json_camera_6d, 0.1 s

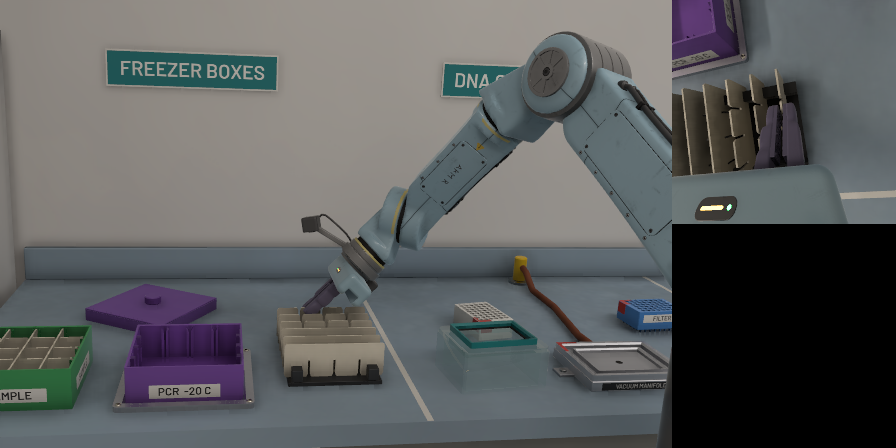R -36 124 1086, -73 68 5, -15 -23 96, 4. Camera 419, 4 -97 -23
{"arm": {"position": [-0.036, 0.124, 1.086], "rotation": [-0.669, -0.692, -0.271, -0.150, -0.232, 0.961], "gripper": 0.004}}

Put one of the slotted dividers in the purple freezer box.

{"arm": {"position": [-0.036, 0.123, 1.086], "rotation": [-0.670, -0.691, -0.271, -0.150, -0.232, 0.961], "gripper": 0.000}}
